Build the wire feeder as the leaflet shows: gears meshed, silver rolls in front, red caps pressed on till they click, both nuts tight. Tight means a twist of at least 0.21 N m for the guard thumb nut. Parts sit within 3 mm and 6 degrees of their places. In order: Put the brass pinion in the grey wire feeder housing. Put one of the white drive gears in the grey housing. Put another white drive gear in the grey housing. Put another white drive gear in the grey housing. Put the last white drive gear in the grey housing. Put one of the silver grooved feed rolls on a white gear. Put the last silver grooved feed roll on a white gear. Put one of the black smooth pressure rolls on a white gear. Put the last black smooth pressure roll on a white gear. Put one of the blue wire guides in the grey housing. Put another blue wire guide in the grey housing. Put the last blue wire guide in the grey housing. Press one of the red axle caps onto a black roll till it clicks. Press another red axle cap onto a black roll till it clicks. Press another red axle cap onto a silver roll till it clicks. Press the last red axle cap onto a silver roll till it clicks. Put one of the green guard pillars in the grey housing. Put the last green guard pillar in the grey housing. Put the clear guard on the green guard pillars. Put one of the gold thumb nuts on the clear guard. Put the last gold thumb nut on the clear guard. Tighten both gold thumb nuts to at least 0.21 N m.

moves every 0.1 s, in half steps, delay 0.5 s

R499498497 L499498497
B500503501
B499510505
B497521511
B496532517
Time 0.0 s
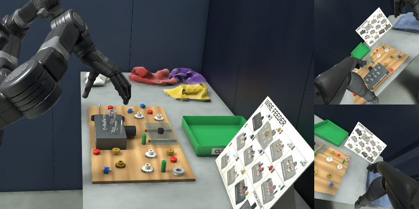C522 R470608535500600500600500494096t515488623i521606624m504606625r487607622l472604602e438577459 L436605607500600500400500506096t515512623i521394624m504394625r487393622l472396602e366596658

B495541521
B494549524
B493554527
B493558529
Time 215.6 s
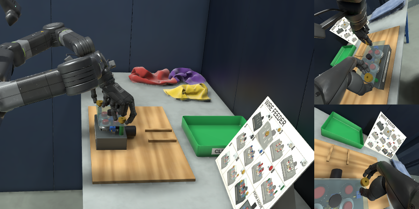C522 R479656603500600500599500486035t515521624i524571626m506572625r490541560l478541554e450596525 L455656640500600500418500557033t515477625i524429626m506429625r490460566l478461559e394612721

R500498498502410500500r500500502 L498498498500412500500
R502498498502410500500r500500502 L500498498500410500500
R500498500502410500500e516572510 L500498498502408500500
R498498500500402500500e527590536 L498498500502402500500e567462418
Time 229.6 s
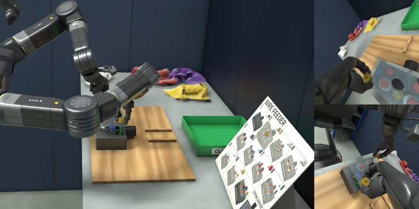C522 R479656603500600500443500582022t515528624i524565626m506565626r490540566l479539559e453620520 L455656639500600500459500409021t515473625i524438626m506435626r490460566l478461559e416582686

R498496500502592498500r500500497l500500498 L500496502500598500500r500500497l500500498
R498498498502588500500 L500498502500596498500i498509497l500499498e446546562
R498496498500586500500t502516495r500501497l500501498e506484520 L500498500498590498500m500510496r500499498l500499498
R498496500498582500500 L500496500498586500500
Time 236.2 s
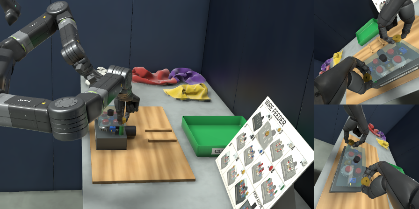C522 R479656602500600500541500591020t515531624i524565625m506566625r490540560l479540554e447611505 L455657639499600501400499495019t517471624i525439626m506436625r491460560l479460554e399591711

R500496500500576500500i499494498r499501499l500501499 L503496503500582500500e516572512
R500498498500582500500 L504496501500588500500e534590503
R500498498498590500500r500502499 L503496503498596500500t497482494r500499499
R498496498498596500500t501513497 L504496501498604500500
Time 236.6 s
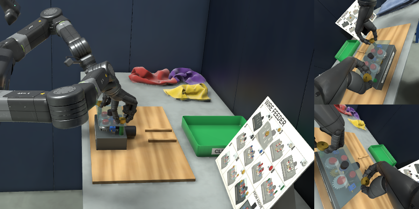C522 R479656603500600500585500553020t516530624i524565625m506565625r490540558l479540552e448605511 L454657639499600501417499556019t517471624i524439626m506436625r491459558l479459552e392599719

R498496498500600502500t502515496i499494499e506478597 L504496499498610500500
R498498498500600502500t501512497i499495499m499496498e494456595 L504496499498610500500
R498496498500600500500t501513497m499495498e481444596 L505496497500608500500
R498496498498574500500t502514496i498494498m500494498e483462568 L505496497500580500500
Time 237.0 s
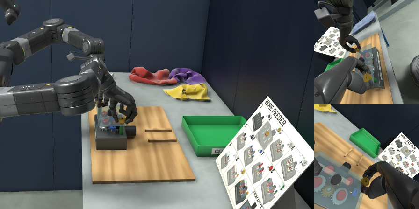C522 R479656603500600501600500500020t516529624i524564625m506564625r490541556l478542551e451601525 L454657639499600501463499593019t517471624i524439626m506436625r490459557l478459552e398613719

R499496496500534500500t502516495i498492497m500493497 L503496497500538500500
R499496496500508500500 Lt496483495i498511496r500499499
Rt502512497i499494499m500495498
Rt501515496i499494499m500495498
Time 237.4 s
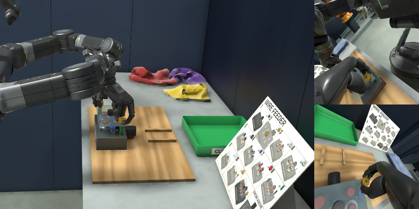C522 R479656603500600500577501436020t516529624i524564625m506564625r490543556l478542551e450594544 L454657640500600500536500593019t517470624i524438626m506435625r490458556l478458551e411617709

Rt501516495i499493498m500494498 L498498498500500500500
hold
hold
hold
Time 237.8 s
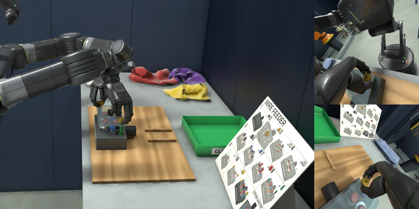C522 R479656603500600500559500419020t516529624i523564625m506564625r490543556l478542551e449592548 L454657640499600500559500581019t516470624i525438626m506435625r490458556l478458551e415617706

L498498498
hold
hold
hold
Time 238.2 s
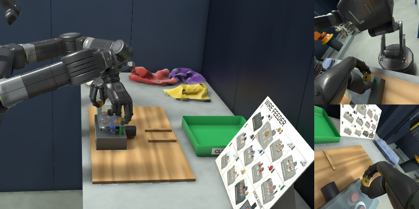C522 R479656603500600500559500419020t516529624i524564625m506564625r490543556l478542551e449592548 L454657640499600500559500581019t515471624i525439625m506435625r490457556l478458551e414617706

L498498498
hold
Lt501482495i498508498
hold
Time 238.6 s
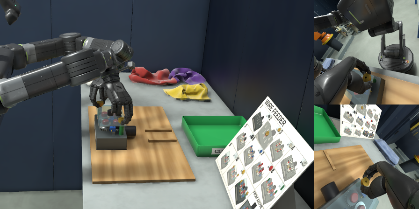C522 R479656603500600500559500419020t516529624i524564625m506564625r490543556l478542551e449592548 L454657640499600500559500581018t514471624i525440625m506435625r490457556l478458551e414617706

Rt501515496 Lt501483495m500509497
Rt500507498i500497499m500497499 L501498496t500492498i499504499m500504499
Rt500499500i500501500m500501500 L505496495t499500500i500500499m499500500
L506496493500500498500t500501500i500499500m500499500
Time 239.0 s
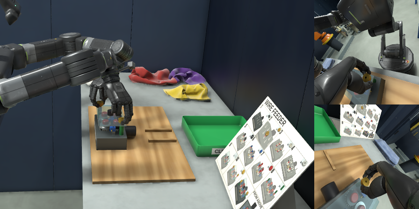C522 R479656603500600500559500419020t516529624i524564625m506564625r490543556l478542551e449592548 L454657640499600500559500581018t514471624i524440625m506435625r490457556l478458551e414618706

R498498498500498500500t500499500i500502500m500502500 L503498495500498498500t499502500i500499500m500499500
R498500498500474500500t500499500i500502500m500502500 L503498495500472498500t499502500i500499500m500498500
R498500498502436500500t500497500i500503500m500504500 L501498496500432500500t499503499i499498499m500497499
R498498498502410500500t500495500i500504500m500505500r500498503l500499501e497490428 L498496500500402500500t500505500i499493499m500495500r500501502l500501503e436488558
R497496497500400498500t499496500r500498506l501498505 L498496500500392498500t501504500i499492499m500497500r500502506
R497496497500400498500t499498500i500503500r500498506l500499504 L498496500498394498500i499493499r500501505l501503504
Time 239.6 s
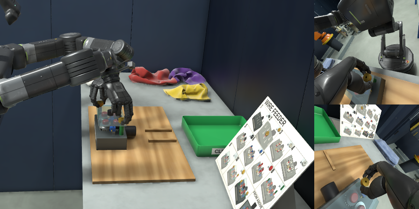C522 R479656603500600500559500419024t516527624i524566625m506565625r490543556l478542551e449592548 L455657640500600500559500581023t514473625i525437626m506433626r490457556l478458551e415617706

R498500498502402500500r500499503l500499503e491514408 L497498497498394498500i499498500r500501503l501501504e439472538
R500500498502408500500r500500502l500500502 L498498498498400500500t501500500i500501501r500500502l500501504e449458526
R498498498502414500500r500500502 L498496498498408500500i500502501r500500502
R498498498500418500500l500500502 L497496497498412500500r500500502l500500502
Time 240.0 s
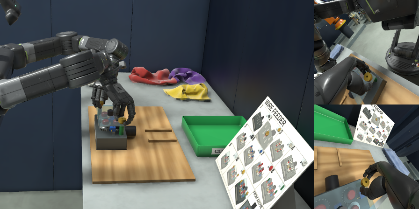C522 R479656603500600500589500454032t516523624i524569625m506570625r490542557l478541551e449591535 L455657640499600501514499599031t513477624i524431625m506429625r490458557l478459553e404615715

R498498498502418500500r500500502 L497496497500412500500r500500502l501500502
R498498498502418500500r500500502l500500502e488532448 L498498498500410500500r500500502e515454477
R500498498502416500500 L498498498500408500500r500500502
R500498498502416498500 L498498498500408498500
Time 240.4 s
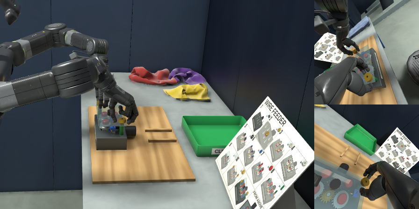C522 R479656603500600500598500519035t515522625i524571625m506571625r490540562l478540556e447594518 L455657640500600500445500584035t515478624i524428625m506429625r490459562l479461558e394609721

R500498498502416498500l501499501 L498498498500408500500r500501501e555458444
R500498500502414500500e518582502 L500498498502406500500
R500498500500410500500 L500498500502402500500
R498502498500404500500 L498500500502398500500
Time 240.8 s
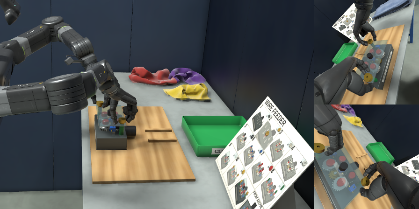C522 R479656603500600499572501570035t515522625i524571625m506571625r491540565l478540558e445601508 L455657640500600500407500536034t515478624i524429626m506429625r490459565l479461560e395601717

R498498500500400498500t500503500i500498500m500497500 L498498500500394502500t500497500i500504500m500503500e562476409
R496498501500398500500t500506500i500496500m500495500 L496498499502392502500t500495500i500506500m500505500e550460402
R498496502500404500500i500496500 L496498499502398502500t500495500i500506500e531446402
R498496502500436500500t500505500i500496500m500495500 L496496499502432500500t500495500i500506500m501505500
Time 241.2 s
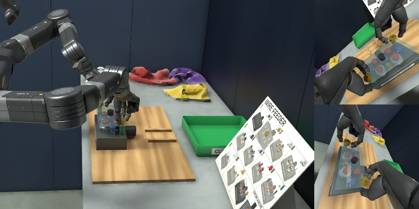C522 R479656603500600500520500598035t515522625i524572625m506571625r491540566l479539559e448614507 L455657640500600500404500473034t515478624i524429626m506429625r490460566l479461560e407593705

Rt500505500i500496500m500495500 L496496499500470500500t500498500i500506500m501505500e504482470
R496500499498494498500t500505500i500496500m500499500 Lt500501500i500506500m500505500
R498498500500506498500t500499500i500495500 L498498500500506502500t500495499i500502499m500502499
R498500500500538500500t500502499i499500500m500499499 L498500500500542502500t501487497i499505498m499504498r500499498l500500498
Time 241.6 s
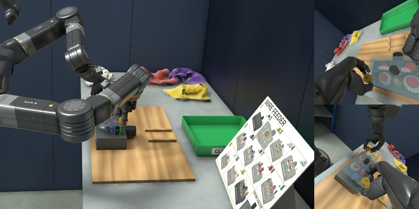C522 R479656603500600500453500588028t515526625i524569625m506568625r491540566l479539559e453620521 L455657640500600500447500415027t515475624i524433626m506432625r490460566l479461560e417585687

R498500498500576500500t500510497i499498499m500495498 L497500497500580500500t502480495i498507497m499507497r500500497l500500497
R498498498500596500500t501517495i499495498m500492497r500500497l500500498 L496498499500604500500t502480494i498508497m500508497l501500497
R498498500500602500500t503521494i499490497m500489496l501500497e472472429 L498498502500608500500t501480494i498510497m500509497r500500497l501500497
R498498500500600500500t503519494 L498498502500606500500t501481494r500500497
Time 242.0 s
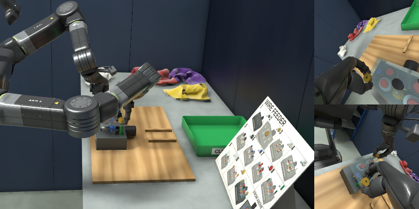C522 R479656603500600500436500577022t515528625i524565625m506565626r491540566l479539559e454620524 L455656640501600500466500406023t515474625i524438626m507435626r490460566l479461560e417583684

R498496500500594500500r499500497l501501497 L498498502500600498500l500500498
R498496500500590500500m499489496 L500498502500598500500t500481494r500500497l500500498
R498498500500590500500r500500497l500500498 L500498502498596500500e440546569
R498498500500586498500r500501497l500500498e503480515 L500498502498592500500r500499497l500499498
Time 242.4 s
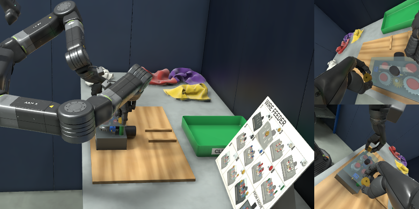C522 R479657603500600500483500599020t514530624i524565625m506566625r491540564l479539558e450618510 L455657639499600500422500438020t516471624i524437625m506436625r490460563l479461557e410586698

R500496500500584498500 L500498502498588500500
R500498500500580500500 L502498502498584500500
R500496500500580500500t502516496i498492498m500491497r500501498l500501498 L502498502498584500500t499481494r499499499l500499499
R500496500500578500500t501513497i498493498m500493498 L502498500500584500500e508556510
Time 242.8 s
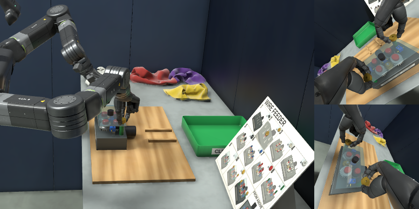C522 R479657603500600500546500589019t515530624i525565625m506565625r490540561l479540555e447609506 L455657639499600501400499504019t516471624i524438626m506436625r491460560l479461554e398594713

R500498498500580500500 L502498500500586500500e528576502
R500498498500588500500r499501499l500501499e512468578 L502498500500594502500r500499499l500499499e542586493
R500498498500594500500e510468586 L502498500498600502500
R498498498500598500500r500501499e508476596 L502498500498606502500
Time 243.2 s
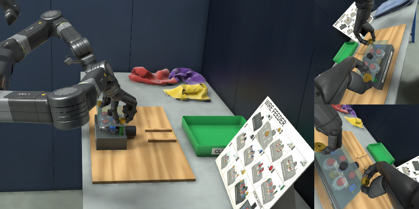C522 R479657603500600500587500549019t516530624i524565625m506564625r490541558l479540553e449606513 L455657639500600500421500561019t516471624i524437626m506436625r491459557l479460553e392602720

R498498498500600502500t500516495e498464594 L502498500500608500500
R498498498500600502500t500517495e488454596 L502498498500608500500t498482494m500509496r500499499
R498496498498588500500t500515495e484460583 L502496498500596502500
R498496498498554500500t501517495i499493498m500493497 L503496497500558502500
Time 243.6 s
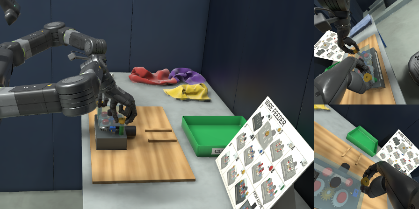C522 R479656603500600501600500491020t516529625i524564625m506564625r490542556l478541551e451601527 L455657639500600501472499596019t516471624i524437626m506436625r490458556l478459551e400616718

Rm500492497 L501496496
Rt501515496i499494498m500493497
Rt501516495i499493498
Rt502518495i499492498m500492497 L498498498500500500500
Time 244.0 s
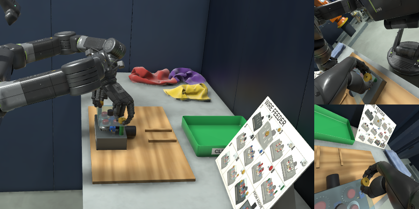C522 R479656603500600501571501430020t515529625i524564625m506564625r490543556l478541551e450593546 L455657640501600500545500589019t516471624i524437626m506436626r490457556l478458551e413618708

Lt497483495i498512496
hold
Rm499492497
hold
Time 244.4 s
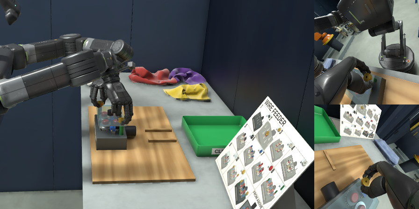C522 R479656603500600500559500419020t515529625i524564625m506564625r490543556l478541551e449593548 L455657640500600500559500581019t516470624i524437626m506435625r490457556l478458551e415619706

R499498496t500509498i499496499m500496499 Lt500491497i499505498m500505498
Rt500499500i500499500m501500500 L503496497502498500500t501500500i500499500m500501500
Ri500501500m501501500 L503496495t500501500m500499500
Rt500499500i500502500m500502500 L503498495t500502500i500499500m500499500
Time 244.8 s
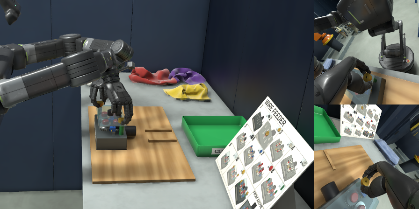C522 R479656603500600500559500419020t516529625i524564625m507564625r490543556l478541551e449593548 L454657640500600499560500580019t514471624i524438626m506435625r490457556l478458551e414619706

R498498498500478500500t500499500i500503500m500503500 L501498496500476502500t499502500i500499500m500498500
R498498498500440500500t500498500i500503500m500503500 L500498498500436500500t500503500i499498500m500497500
R498498498502412500500t500494499i500505500m500505500r500500503l500500502e497490428 L498498500500404500500t500505500i499493500m500495500r500501504l501502502e438492558
R497498497502400500500t499495499r500499504l500499503 L496496499500392500500i499493499r500501503l501503503
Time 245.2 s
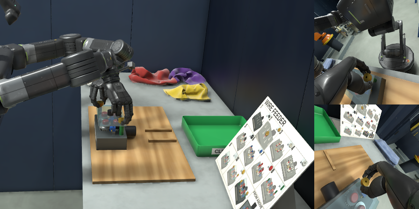C522 R479656603500600500559500419023t516527625i525565626m507565626r490543556l478541551e449593547 L455657640501600500559500581022t515472624i524435626m506434626r490457556l478458551e415618706

R497498497500402498500t499497500i499503500r500498507l501498506 L497496497500394500500t501502500i500495499r500502507l500501504
R498498498500404498500t499500500e490510412 L498496498498396500500i500499500r500501504l500501503e441474537
R498498498502410500500t500501500r499500504l500500503 L498498498498402500500i500501500
R500496498502414500500r500500502l500500502 L497496497498408498500i500502500r500500502l500500502
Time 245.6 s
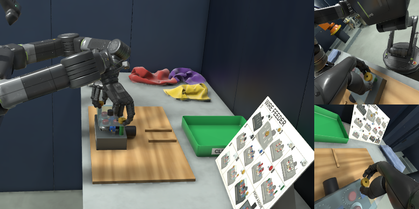C522 R479657603499600500583500445029t516524625i525568625m507569626r490543556l478541551e449592540 L455657640500600501525499597029t514476624i524432626m506431626r490457556l478459551e408618712

R498498498502416500500r500500502l500500502e489532428 L497498495500410500500l500500502
R500498498502416500500 L499496496500410500500r500500502
R500498498502416500500r500500502e489530447 L498498498500410500500r500500502l500500502e519486486
R500498498502416500500l500500501 L498498498500408498500
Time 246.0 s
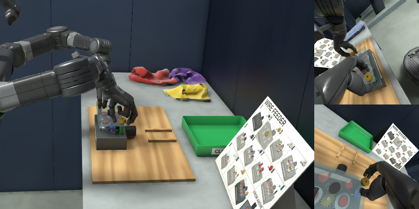C522 R479656603500600499600500509035t515521625i524571625m507571626r490541563l479539557e448593522 L455657640500600500454499589035t515478624i523427625m506429626r490459562l479461556e396613720

R498498500502414500500 L500498500500406500500r500500502l501500502
R500498500502414500500 L500498500500406500500
R500498500502412498500e518584502 L500498498500402500500
R500498498502410500500 L498498498502402500500e570456421
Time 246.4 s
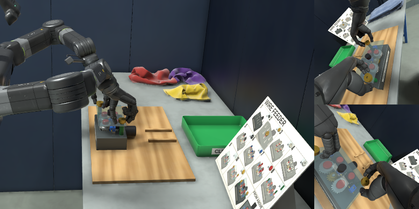C522 R479656603500600499577501563035t515522624i524571625m507571626r490541565l479539559e446600509 L455657639500600500411499545034t515478624i523429625m506429626r490459564l478461558e395608720

R499500496500404500500 L498498498502396500500
R498496500500400498500t500503500i500497500m500496500 L498498500502394500500t500497500i500502500m500504500e555442407
R496498501500398498500t500505500i500495500m500494500 L496498499502392502500t500495500i500504500m500506500e537414395
R498498502500406500500t500505500i500495500m500494500 L496496501502398502500t500495500i500504500m500506500e516402395
